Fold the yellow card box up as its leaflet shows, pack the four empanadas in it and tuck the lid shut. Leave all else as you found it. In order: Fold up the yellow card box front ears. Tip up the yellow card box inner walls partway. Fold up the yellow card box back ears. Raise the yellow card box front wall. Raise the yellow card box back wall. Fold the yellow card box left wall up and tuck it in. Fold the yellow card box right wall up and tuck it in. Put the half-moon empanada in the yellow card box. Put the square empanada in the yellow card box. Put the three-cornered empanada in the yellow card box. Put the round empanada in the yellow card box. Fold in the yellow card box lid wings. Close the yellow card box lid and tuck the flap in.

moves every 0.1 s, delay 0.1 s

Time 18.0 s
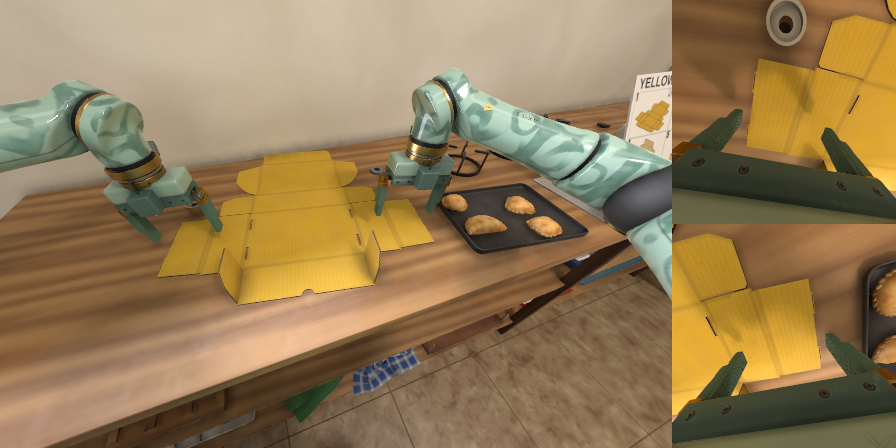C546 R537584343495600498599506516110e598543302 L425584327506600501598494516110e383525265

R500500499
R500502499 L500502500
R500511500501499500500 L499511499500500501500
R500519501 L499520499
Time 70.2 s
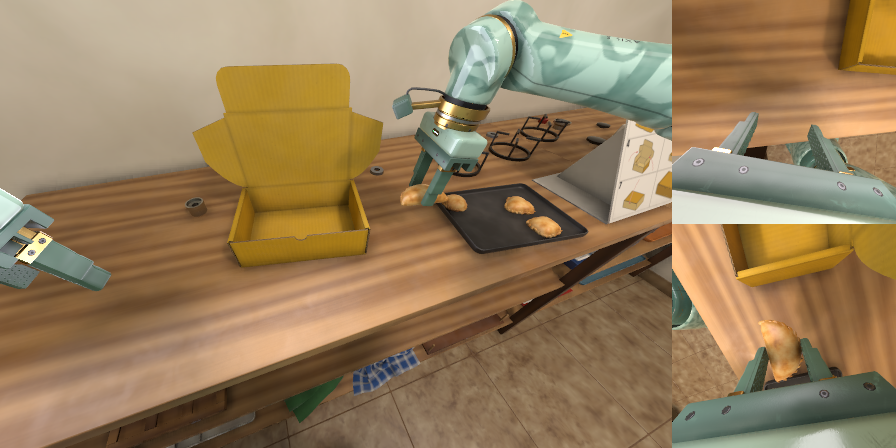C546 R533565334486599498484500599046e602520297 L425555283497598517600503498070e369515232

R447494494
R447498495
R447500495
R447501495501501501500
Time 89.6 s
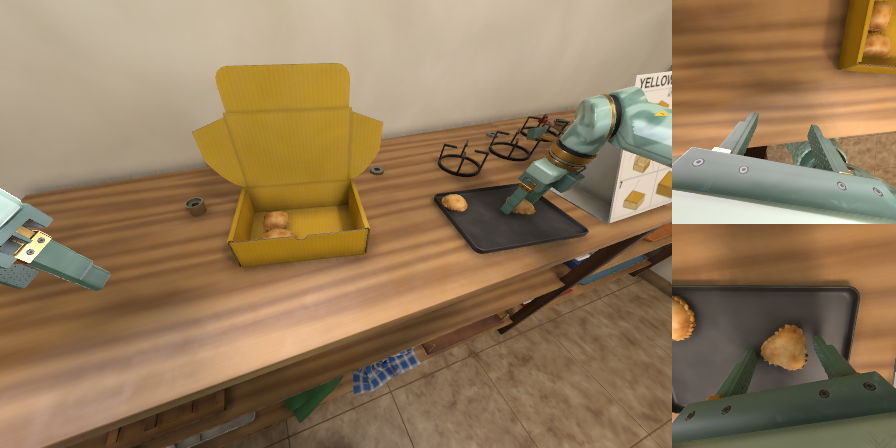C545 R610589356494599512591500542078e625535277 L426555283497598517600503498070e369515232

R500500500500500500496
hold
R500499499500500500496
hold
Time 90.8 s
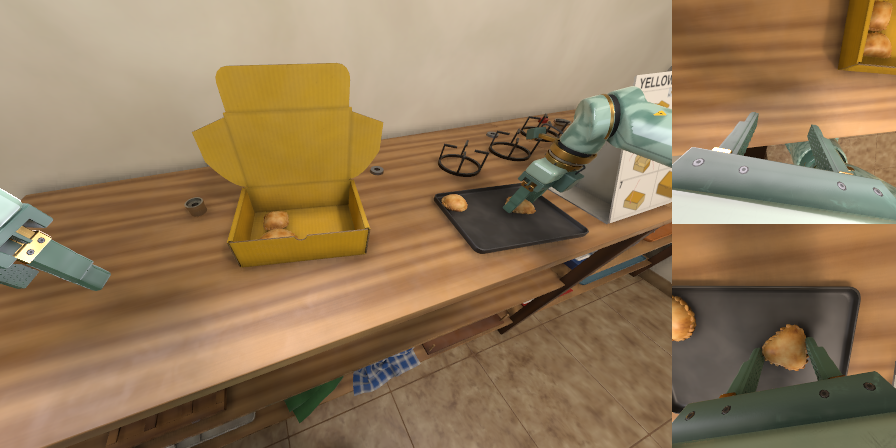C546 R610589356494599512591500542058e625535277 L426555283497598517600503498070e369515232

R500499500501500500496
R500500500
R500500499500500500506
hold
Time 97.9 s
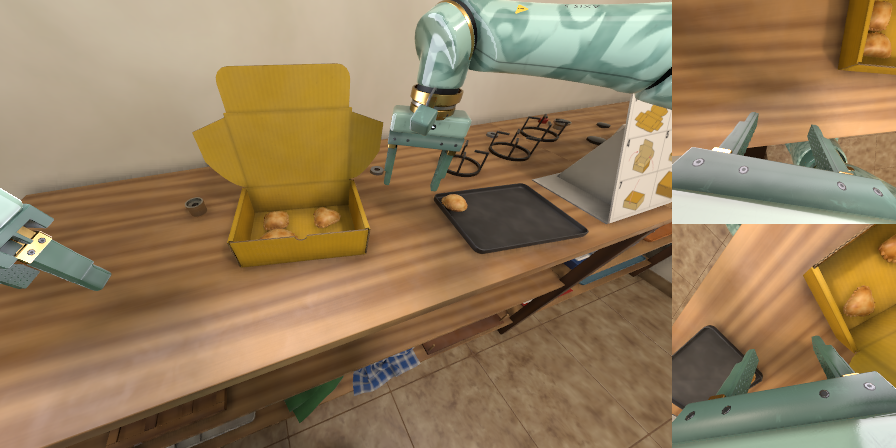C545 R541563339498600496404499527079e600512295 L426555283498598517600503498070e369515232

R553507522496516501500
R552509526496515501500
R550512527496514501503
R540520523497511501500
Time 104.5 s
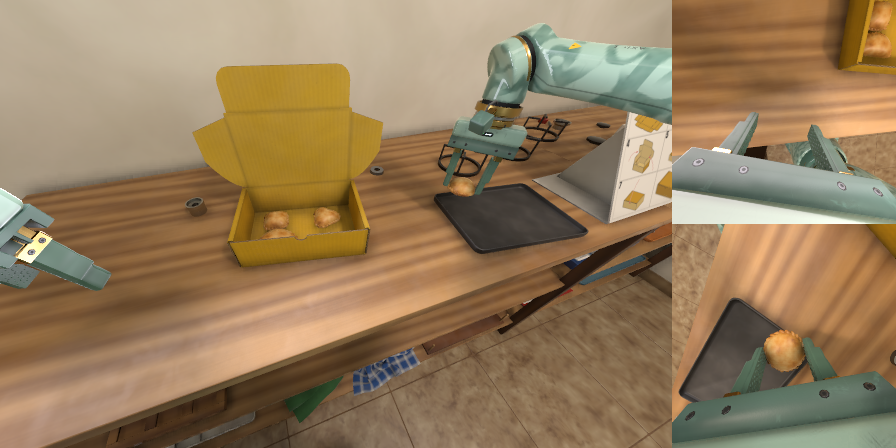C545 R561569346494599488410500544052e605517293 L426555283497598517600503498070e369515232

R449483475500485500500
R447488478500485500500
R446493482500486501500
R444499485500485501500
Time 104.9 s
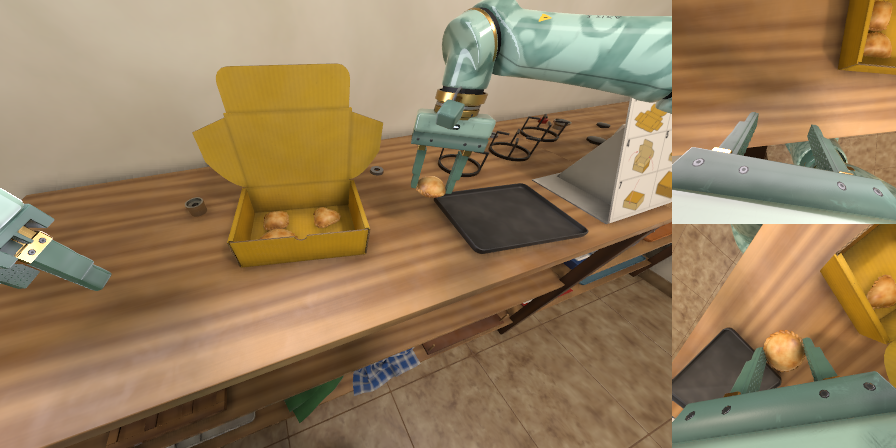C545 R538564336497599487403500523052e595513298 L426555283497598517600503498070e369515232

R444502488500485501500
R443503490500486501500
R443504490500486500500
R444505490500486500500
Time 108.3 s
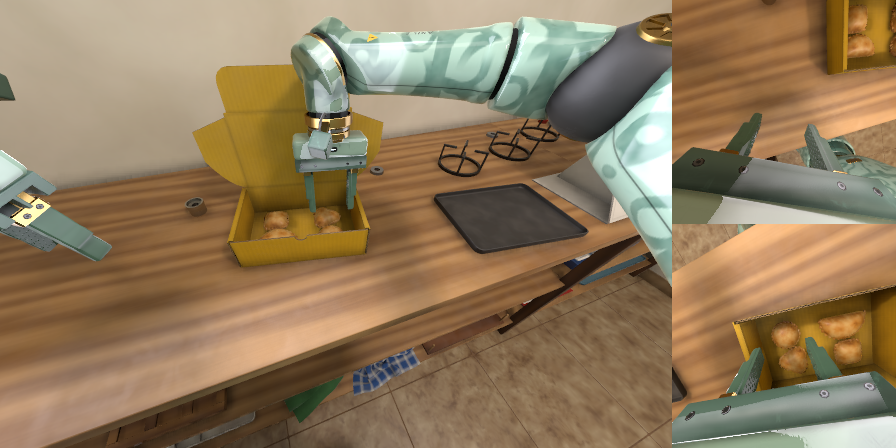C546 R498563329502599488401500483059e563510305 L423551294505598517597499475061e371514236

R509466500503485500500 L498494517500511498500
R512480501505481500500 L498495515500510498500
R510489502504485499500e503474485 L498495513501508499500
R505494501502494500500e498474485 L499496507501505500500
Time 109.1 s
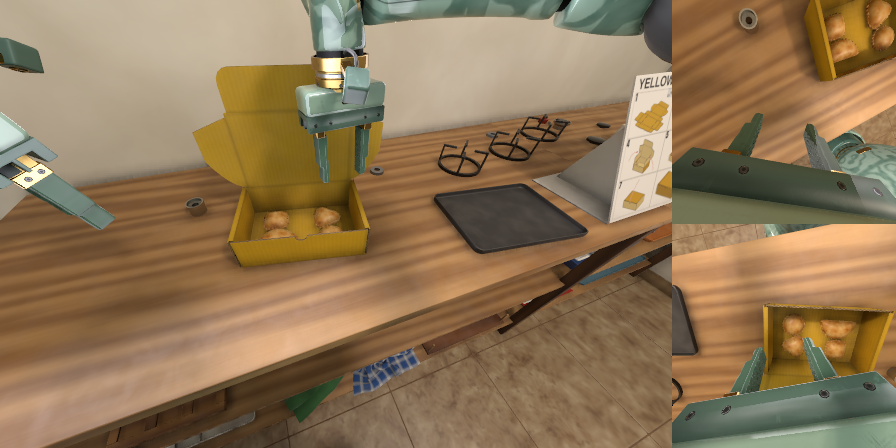C546 R502552330504600495408502460053e564497298 L422549302510598515591497458058e372513239

hold
hold
R504493498500518503496 L499497506500504499497
R507486496499536505492 L498494513500509498495
R509484496499543505500 L498493517500511498500
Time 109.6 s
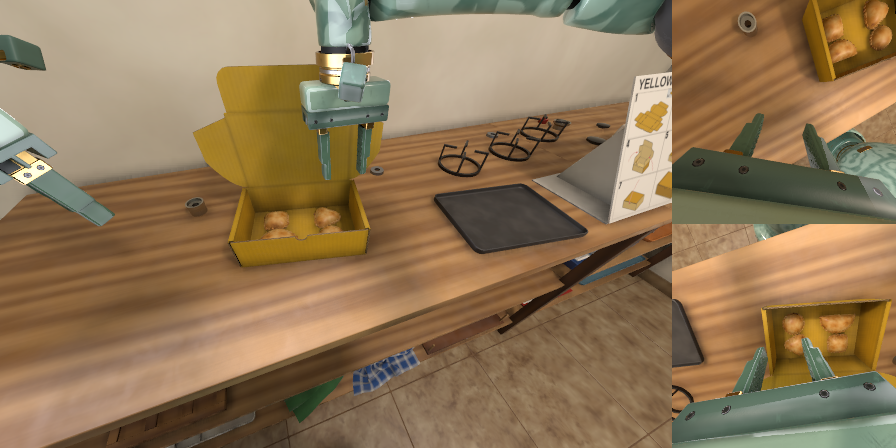C545 R504550330499600494401498486045e568496298 L422548305513598514588495452053e373513241

R508485497499543505496 L497494517500511498497
R508485497499543505500 L497494516500510498500
R509484497498543505495 L497494516500510498500
R512483498496542506500 L497494516500510498500
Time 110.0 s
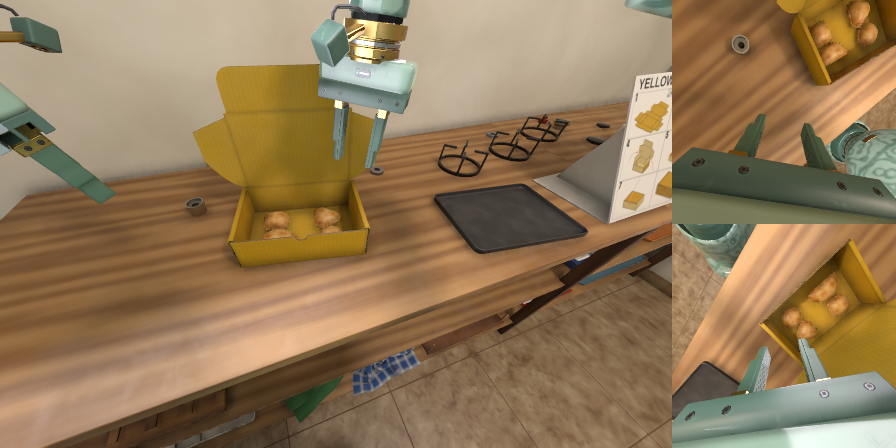C545 R507543329488599497414491551036e578496295 L420545313518598511579492439050e376511246

R515483499494541506495 L498494516501511498495
R517482499492542507500e523498490 L498493516501511499500
R518482499491543507494e524498488 L497493516501510499500
R518481500491543507500e525500488 L499493516501510498500
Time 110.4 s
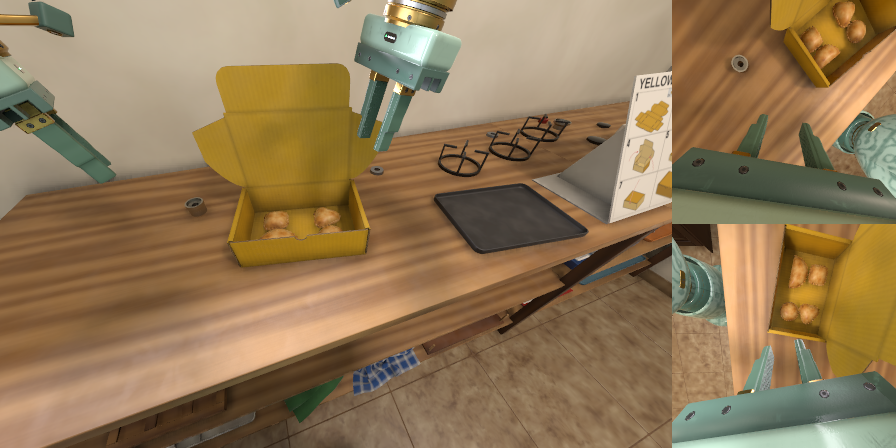C546 R514535328476597498463493593025e588495291 L419542320522597508567491427045e380509251

R518482501491542507495e523500488 L500494515501510497497
R518482501490542507500 L501495515501509497500
R517483502489541508494 L502495516502508497500
R515484503488539508500 L505495515502508496500
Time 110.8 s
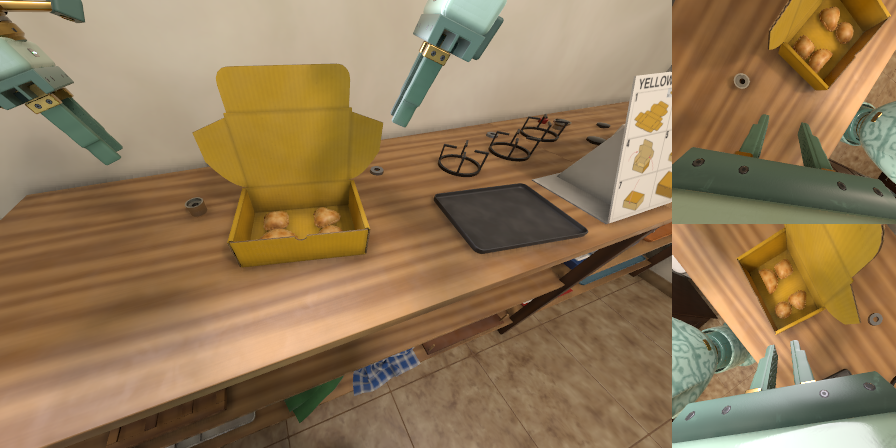C546 R522527329464593503526507596014e598495286 L419540327528596506556489418042e384508257

R514486504486539509495 L508495514503508496500
R512487505485539509500e514509496 L510495514504507495500
R512487505484540510500 L512495514504507494500
R511487506484540510500 L513495514504507494500
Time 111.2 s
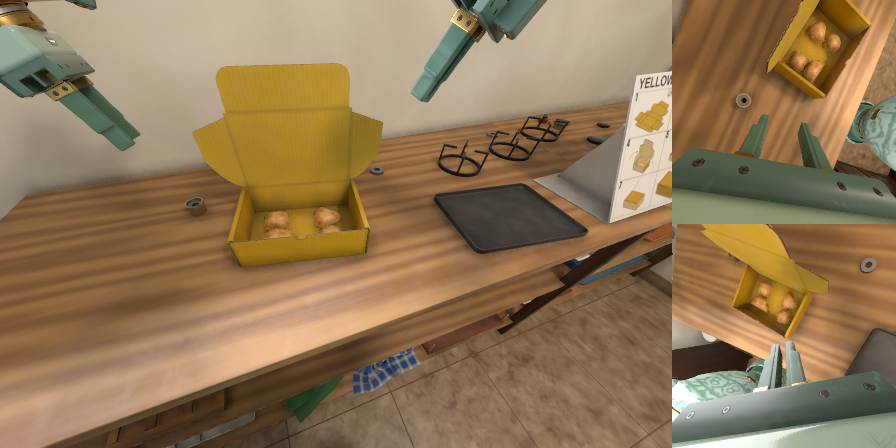C546 R528521332454588507573533560008e605499283 L423538334536593507544489411042e389508263

R508487507485537510493 L514496513504506494500
R496488512489529509500 L514496512505506494500
R480490517493521508500 L513496513505506493500
R463493522497512507500 L513495513504506493500
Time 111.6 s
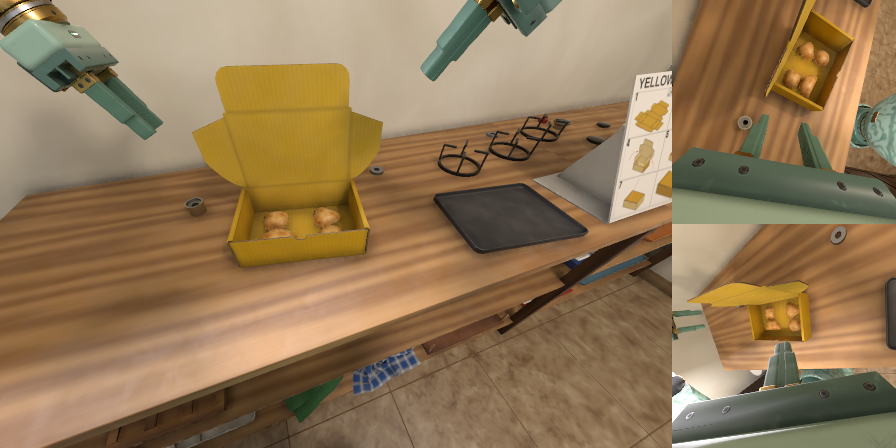C545 R525516337446583514584552515000e604499284 L429536340545589509534492406042e392510268

R452494526500505507500 L514496513504506493500
R446494527502503507500 L514496513505506493500
R444493527503502507500 L514495513505506493500
R445493527503502507500e454498518 L514495513504506494500
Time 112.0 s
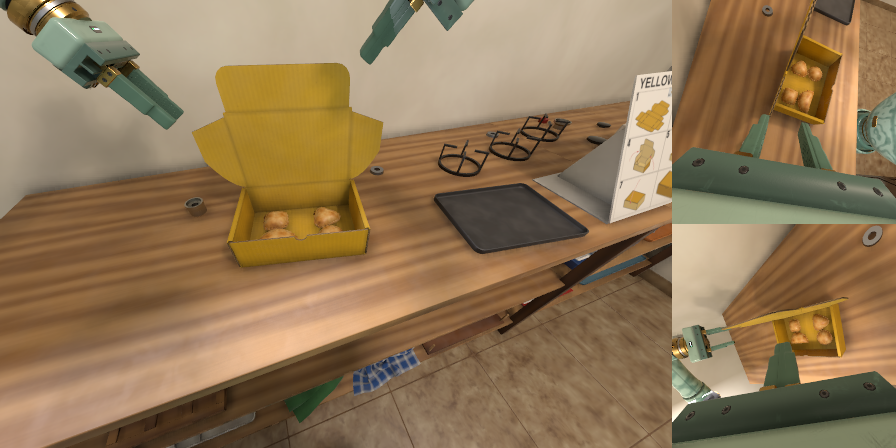C546 R503514349439577518579560510000e587498294 L436535346555583509524495403042e397512273

R445494528503502507500 L514495513504506494500
R445494528503502507500 L514495512504506493500
R448495526503502507500 L513496511504505494500
R468496515503501505500 L509497507503503496500
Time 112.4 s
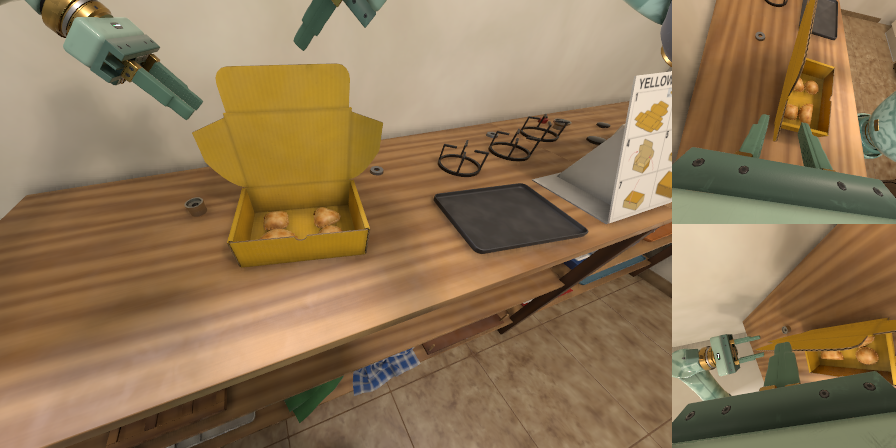C546 R479512361433571521573567510000e563499300 L442533352563577508515498401042e405513278

R490498504
hold
L500499499
L500502500
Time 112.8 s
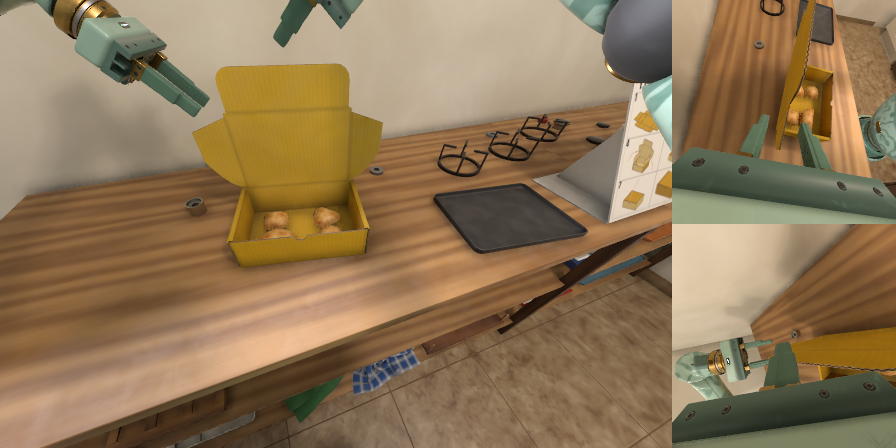C545 R476511362431569523572568511000e561500300 L442533352564576509514499401042e406514279

R498499499500501500500 L509511501500500501500
R497499498 L519521502499500501500
R498499498 L522525503
R499501499 L520524502
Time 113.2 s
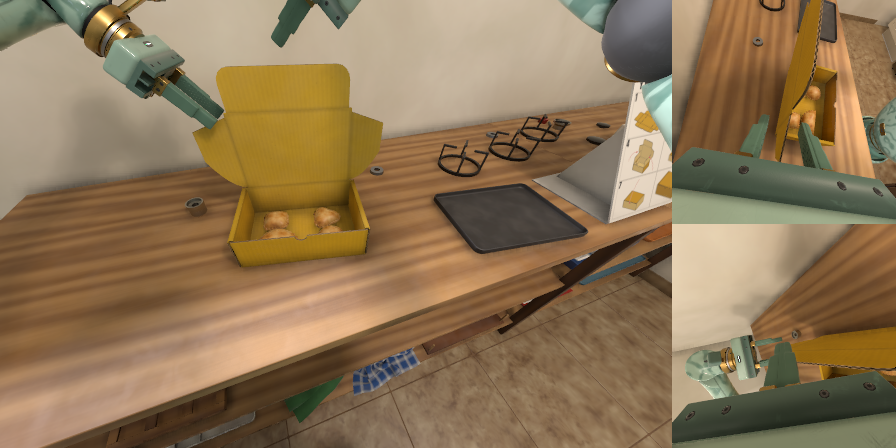C546 R475511362432569523572568510000e560500300 L449541354564577508514498401042e405518280

R499509500498498500500 L516520501
R500517500495495499500 L512513500500500500483
R500519500496496499500 L507506500
R501516496498497500500 L502502500500500500469
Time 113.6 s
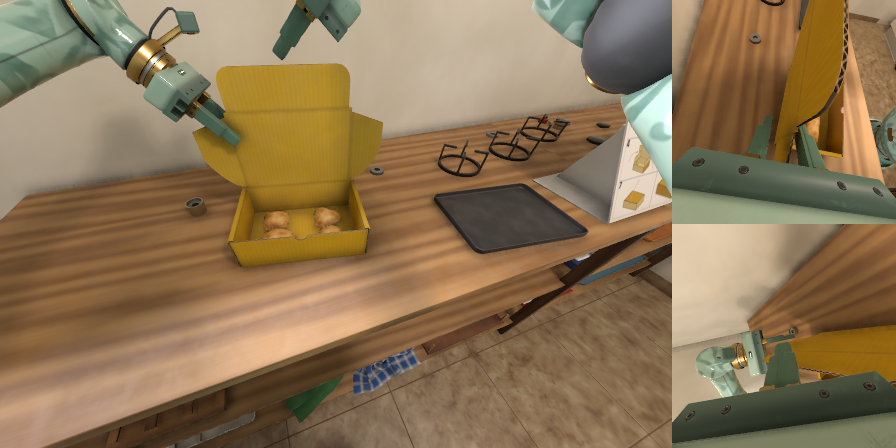C546 R475518362431571517572568510000e559503302 L454547354563577508514498401025e405521281

R502509487498497500500 L500499499
R502503481497497499500
R502503477495496499500
R502507475493494499500 L500499499500500500500
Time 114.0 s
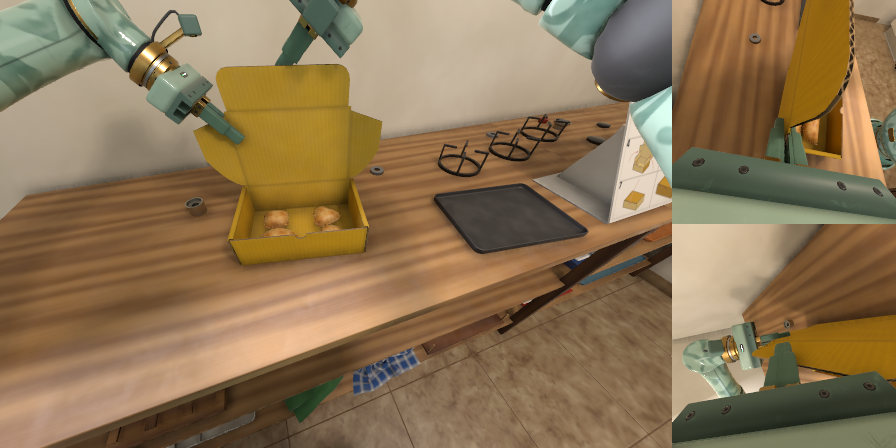C545 R476521355431572510572568510000e564504302 L454547354563577508514499401003e405521281

R502513477492493499500 L500499500
R502520479492492499500
R501526484493493499500
R501530488494495498500
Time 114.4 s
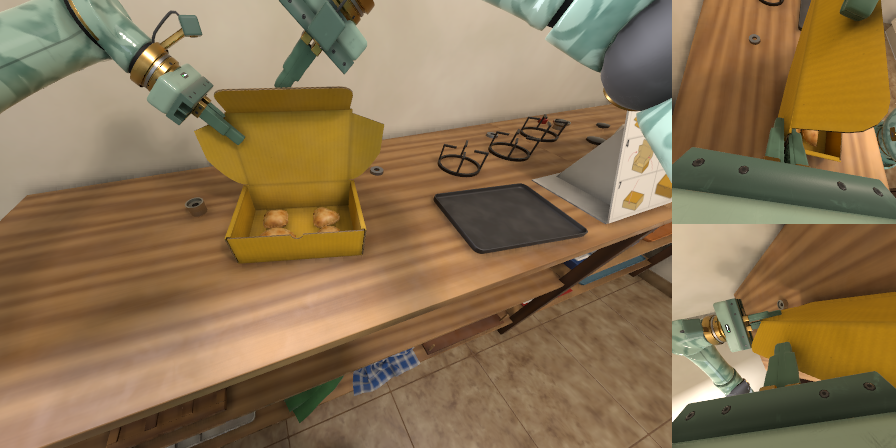C545 R477527347431572495572569510000e568507304 L454548354563577508513500401003e405522281

R501528493497497498500
R501524496
R500521501
R499520505
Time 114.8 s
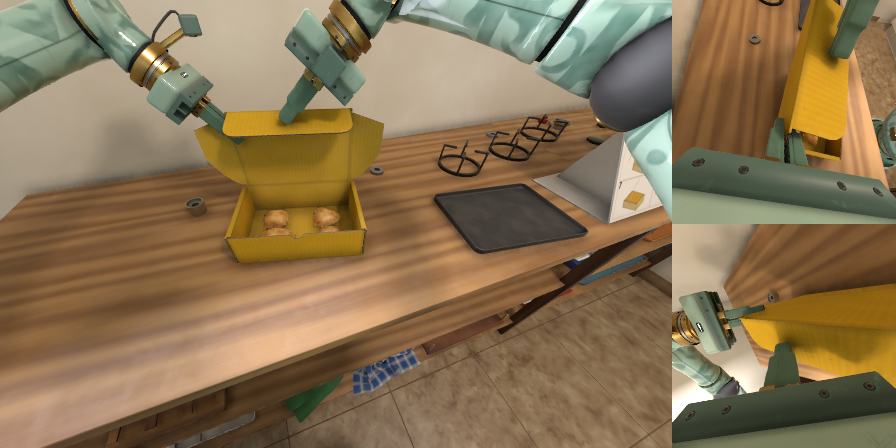C545 R477537345432573492572569511000e570512306 L454548354563577508513500401003e404522281

R499515505499500499500
R500507501
R501496495
R501484491
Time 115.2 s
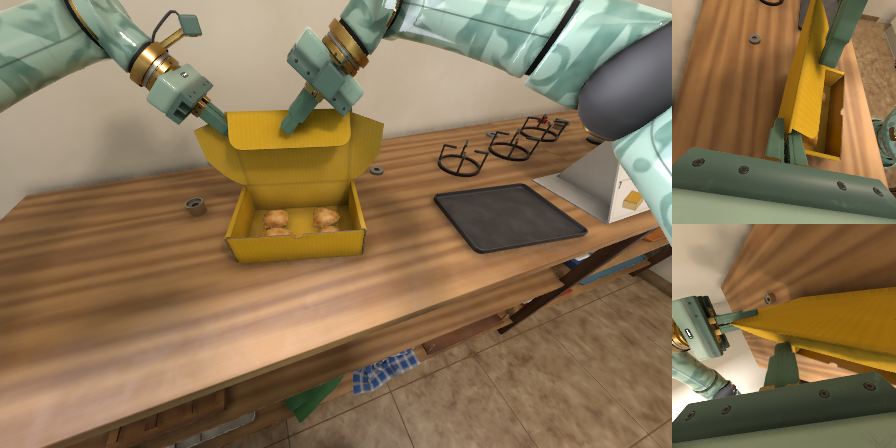C546 R477538345432573491572569510000e570513306 L454547354563577508513499401003e405521281

R500470498
R503462508501499499510
R523469510506493498500
R546480509511487496517 L500499499500500500527
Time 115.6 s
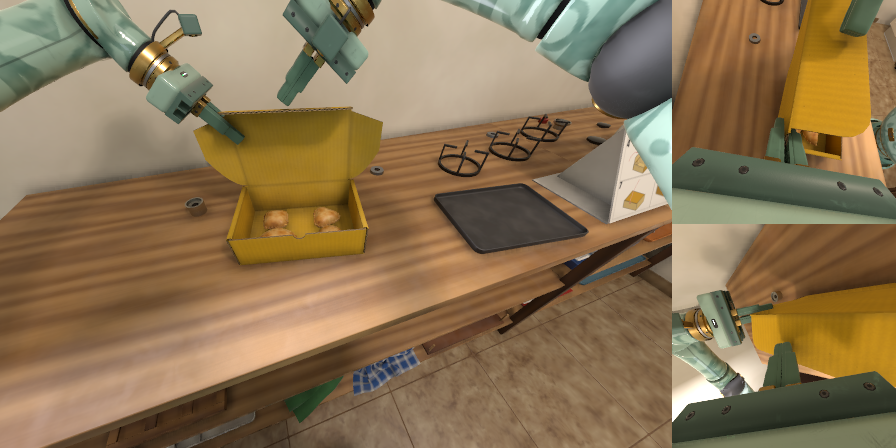C546 R482525347434574491573567516010e568506303 L454547354564577508514498401003e405521281

R558486508513484495500
R557490508515482494509 L499500499500500501531
R552497510517476493500 L489502498500500507500
R549504512520470493507 L479503497499500513503
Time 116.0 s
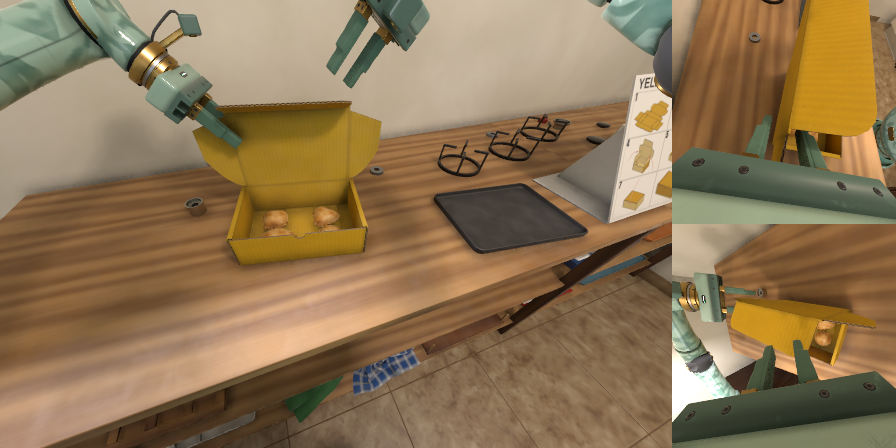C545 R506521352443582491568553551026e575503300 L452548354560580507514499401034e405520281

R546511513522464492500 L475502496498500516500
R544516514523461491506 L475502496498500517503
R539521515523460491500 L475503496498500517500
R532527515521462491500 L477502496497501516500
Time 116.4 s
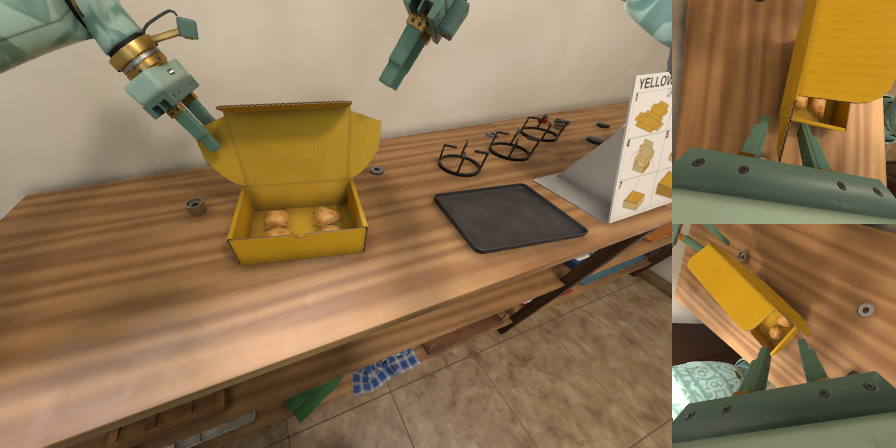C545 R525528358458590492529522593039e576503300 L441549352539592505514499401040e408514280

R520538513517467492500 L486500497498501510500
R509544510514472492500 L495500499
R502529505508484495500
R500509501
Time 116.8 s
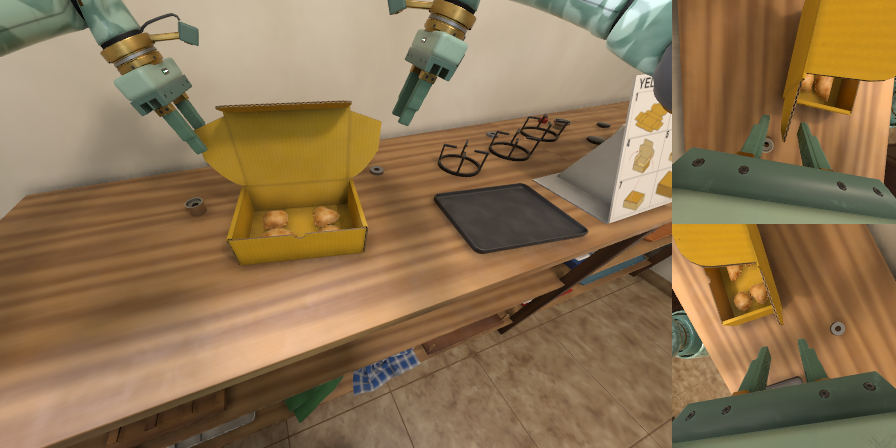C546 R530543363469595496491501600039e579507302 L437550352531595503513498401040e410512280

hold
hold
R493504498501501500500 L498499498502496500500
R485509497502501500500e501500500 L496499497503494500500
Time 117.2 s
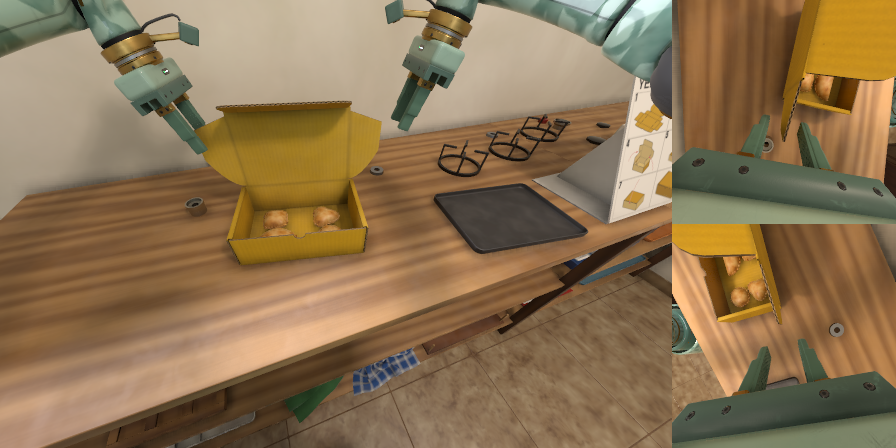C546 R529544363469595497491500600039e579508302 L437550352530595504516500401040e408512279

R480510496 L497498497502496500500
R479510497
R484508498 L500500500
R490503499500501500491 L500499500500500500490
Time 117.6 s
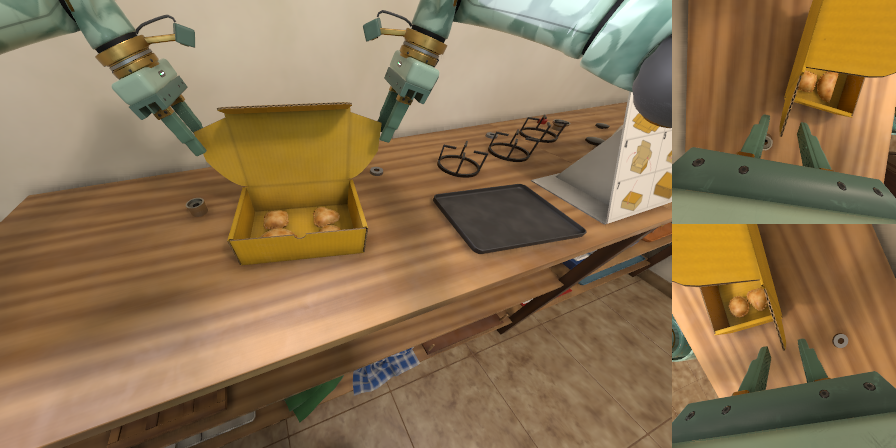C546 R520549362469595498492499600039e577509303 L436550352530595507519501402040e405513278

R495500498 L500498499
hold
hold
R501499500500500501470 L500500499500500500470
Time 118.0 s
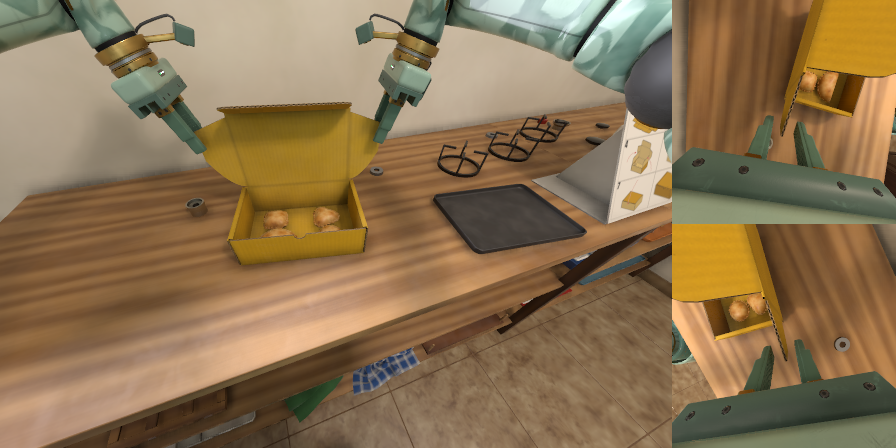C546 R519550362469595498492499600030e576510303 L436550352530595507519501402030e405512278

hold
hold
hold
L500499499500499500500
R500499497500504500500 L500499497500495500500
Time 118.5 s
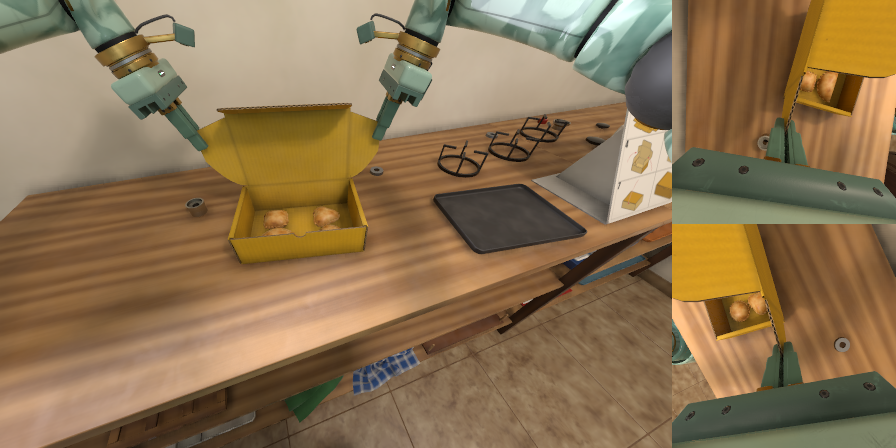C546 R519550362469595498492499600002e577510303 L436550351530595507519501402002e405513278

R500499494500511500500 L501499494500489500500
R499499488500524500500 L504499489500476500500
R497499483500535500500 L507499484500465500500
R494500480500541500500 L511499482499458500500e481493481
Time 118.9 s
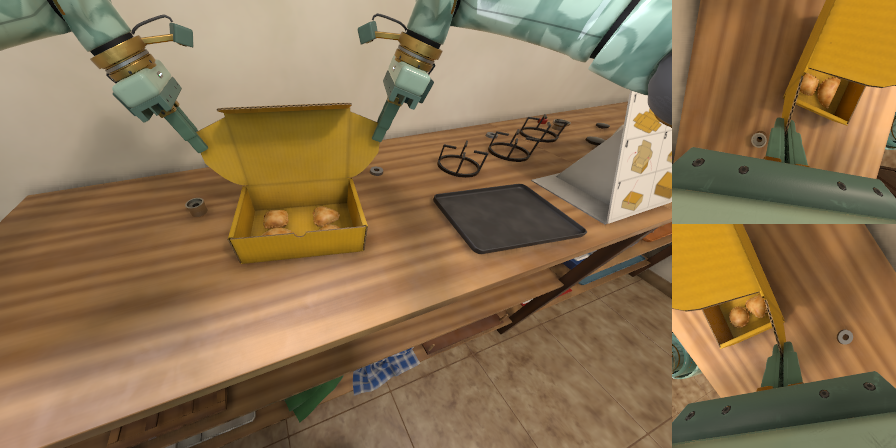C546 R519550358469595507519499598003e585508300 L437550348527595516545502411002e396512272

R490499480499545500500e509488490 L514500483499455500500
R487499483499545500500 L517500486499455500500
R485499485499545500500 L519500489499455499500
R483500487500544500500 L520501492500457499500
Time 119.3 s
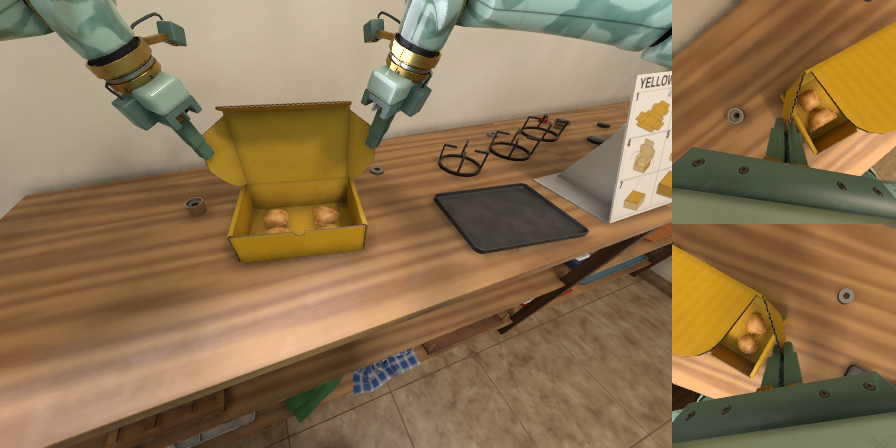C545 R514549350479595525576500565003e586502297 L444549342512594530591501459002e395507268

R483500489502541501500 L520501494501460499500
R486501491504533502500 L516502495503467499500
R490502492506524502500 L512504494506475500500
R494505491510515502500 L507506492509485500500
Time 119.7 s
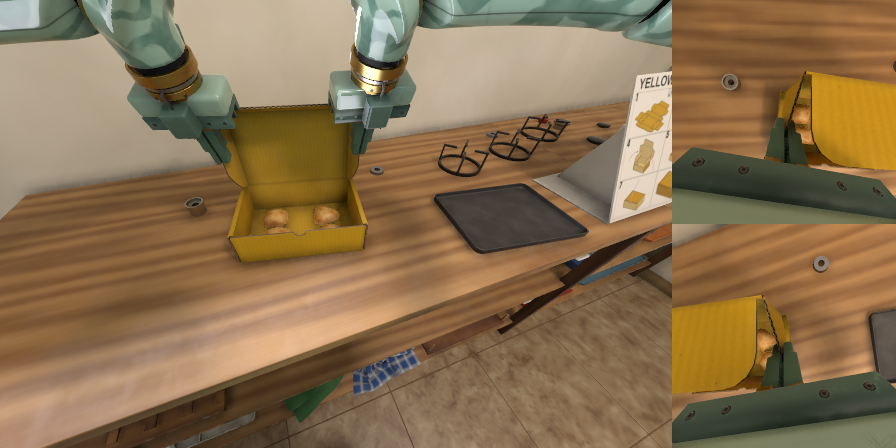C546 R508550346494593536599500515003e577498297 L452550339495593537599500513002e401503271

R498507489513507502500 L504508490512493501500
R501509488515503502500 L501511488515497502500
R502510488516501502500 L500512487516499502500
R502512488516501502500 L500513487517500503500
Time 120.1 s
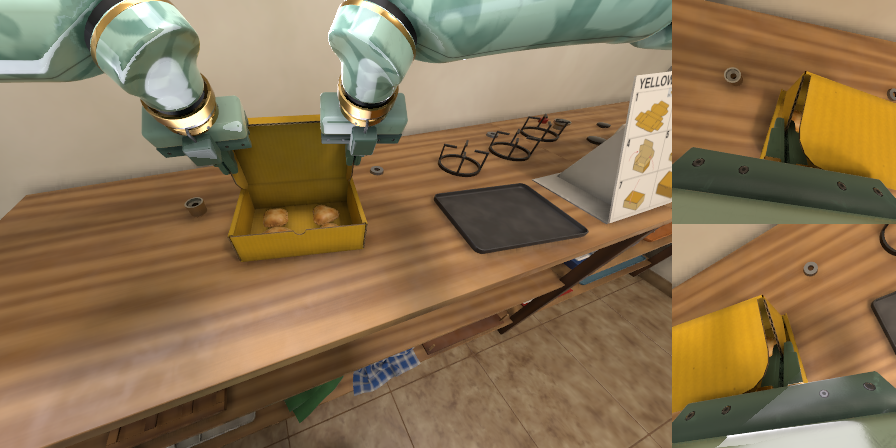C546 R507554341495582556600503505003e581497295 L453554335489582556597498522002e396505268

R502513488517501502500 L501514489517500503500
R503513490516499501500 L500515490516501503500
R503512492515497499500e493495499 L498514491514502504500
R504510493512495498500 L497512493512504505500
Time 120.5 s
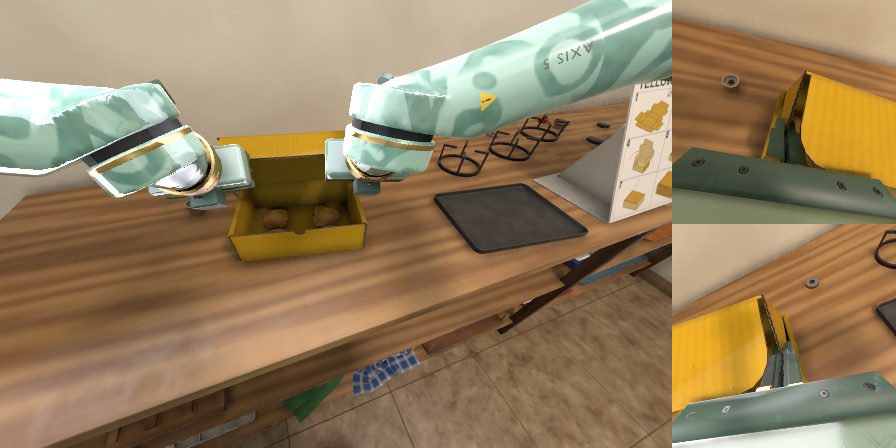C546 R508560337491565576600504508003e580496295 L454559331488565575598497519002e394506267

R504506495509495497500 L496509495508505505500
R503503497505497498500 L497505497504503504500
R501501499501499499500
hold
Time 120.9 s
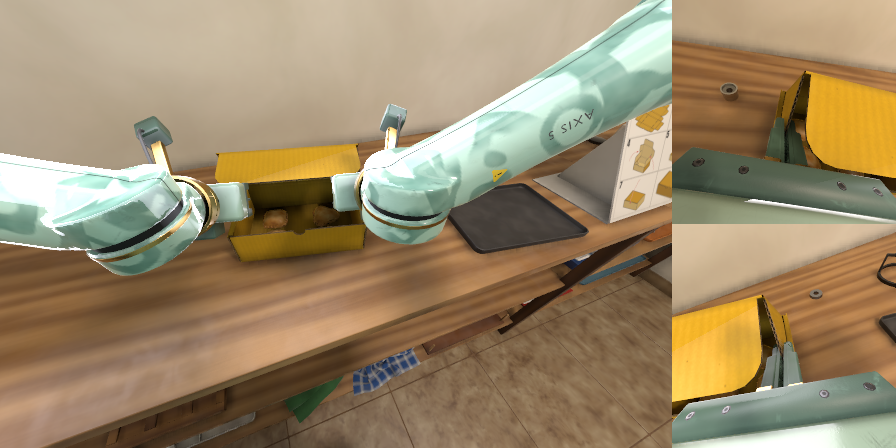C546 R509562335488556582599499515003e579496295 L453562329489555583599501512002e393507267

R500499499500501500518
R500499499
hold
hold
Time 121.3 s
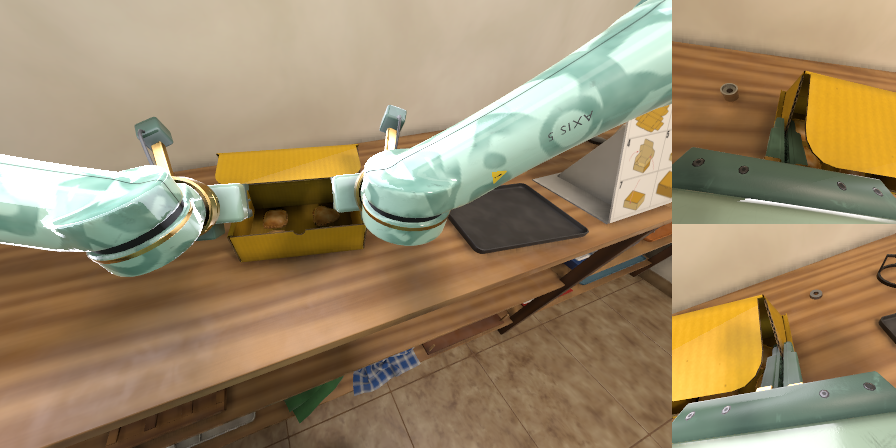C546 R509562335488556582599499515003e579496295 L453562329489555583599501512002e393507267

hold
hold
R501501498499500500500
R503507488493500499500
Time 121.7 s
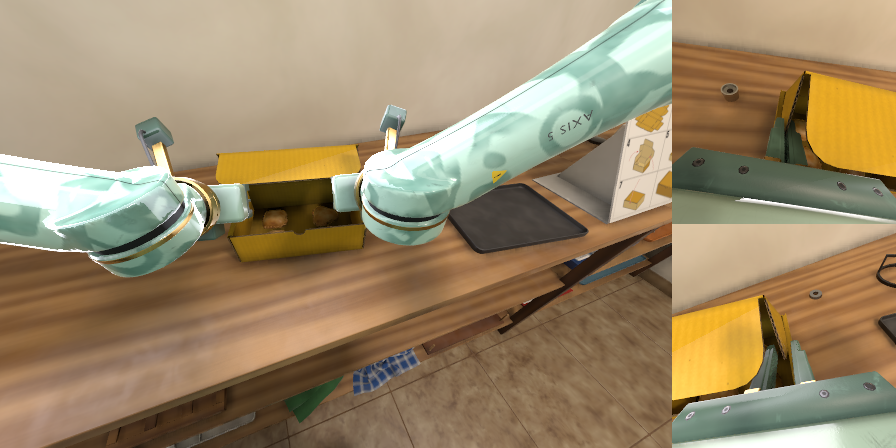C545 R509562335488556582599499515021e579496295 L453562329489555583599501513002e394507267

R506511479486500499500
R514500483485500502500
R523484491487499506504
R527472497488496506500
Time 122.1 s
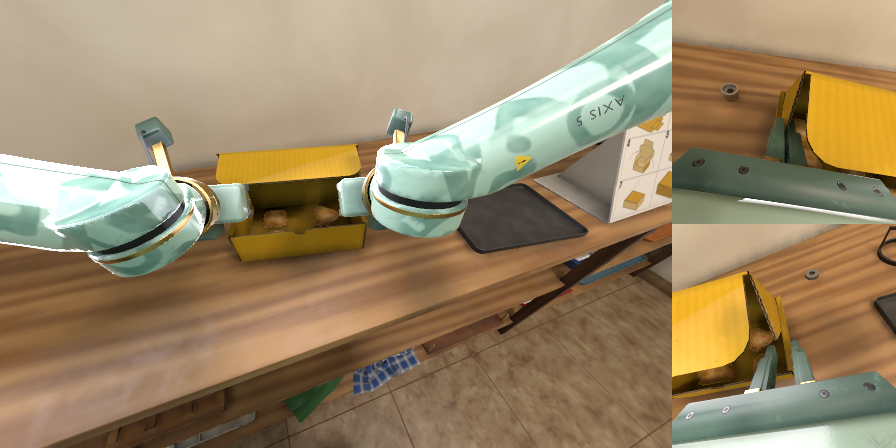C545 R514563329487570570599503515023e592498292 L453562329489555583599501512002e394507267

R524465501488490502510
R510462503489477494500
R496462503490463486523
R489462503490456483500
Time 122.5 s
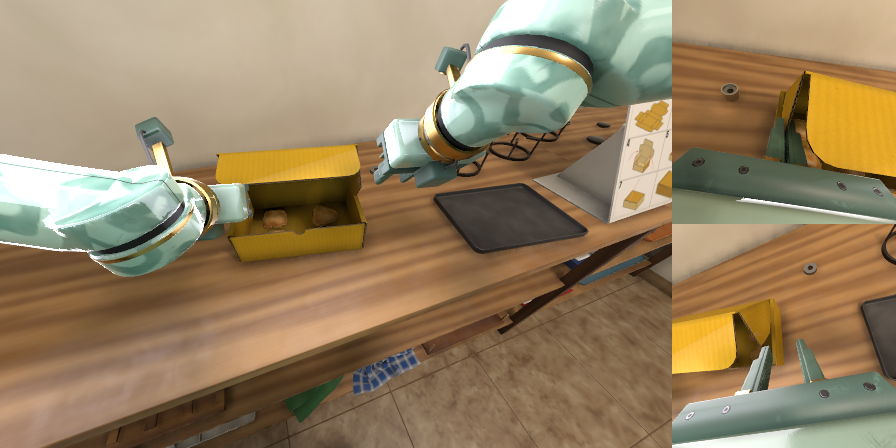C545 R521548329475581552592504538048e605499283 L453562329489555583599502513002e393507267

R487464502491455482523
R479473501492457484500
R469484499493460487513
R459495498494464489500
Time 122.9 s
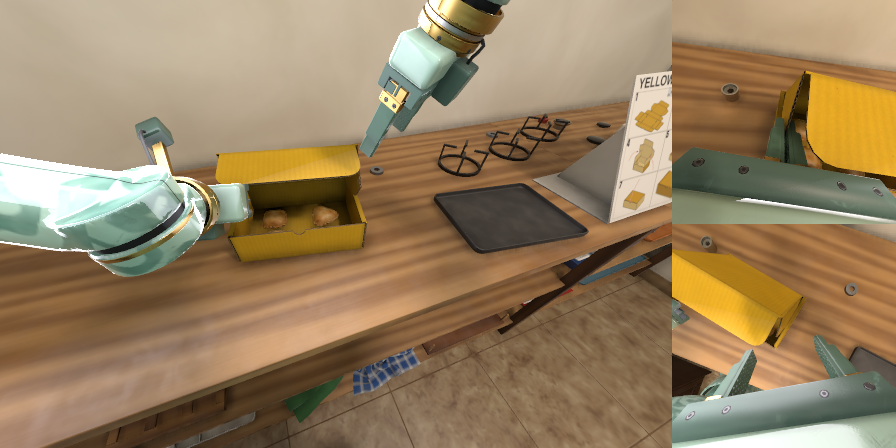C545 R513535330472594522549494587093e591493288 L453562329488555583599502513002e393507267

R452503498495466491516
R448506498496467492500
R450506498496469493500
R469504498498481496500
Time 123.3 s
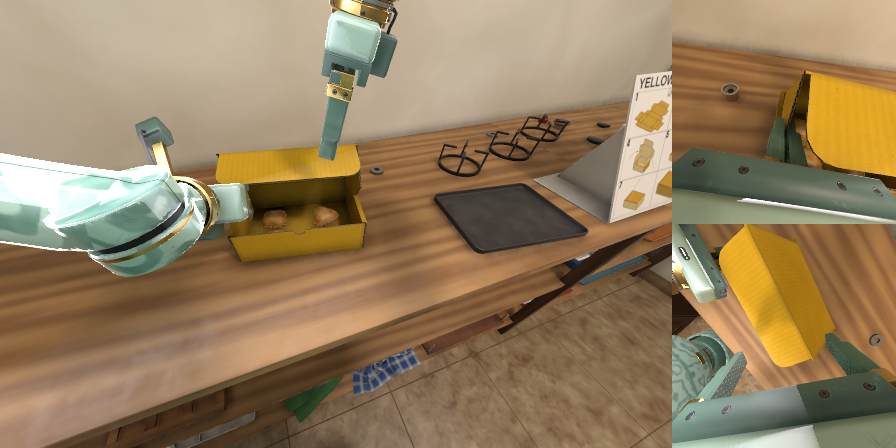C545 R492536329480598501498499600110e563493295 L453562329488555583599502513002e394507267

R489502500500493499500
hold
hold
hold
